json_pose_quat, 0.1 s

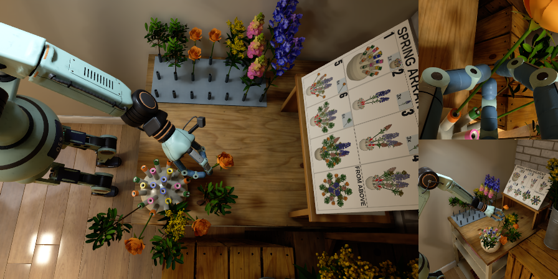R 610 -161 208, 70 -49 -52, -29 -86 43, 9, tips 0 -6 142, 12 9 147, -14 9 147. Base. Camera 589 -324 955, 4 32 -95, 100 1 4
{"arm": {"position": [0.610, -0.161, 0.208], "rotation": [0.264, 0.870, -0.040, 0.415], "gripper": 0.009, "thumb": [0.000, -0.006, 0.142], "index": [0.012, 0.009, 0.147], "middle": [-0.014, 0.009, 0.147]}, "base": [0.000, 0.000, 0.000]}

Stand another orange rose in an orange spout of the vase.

{"arm": {"position": [0.608, -0.160, 0.205], "rotation": [0.271, 0.867, -0.029, 0.417], "gripper": 0.000, "thumb": [0.000, 0.005, 0.136], "index": [0.009, 0.001, 0.144], "middle": [-0.012, 0.002, 0.144]}}
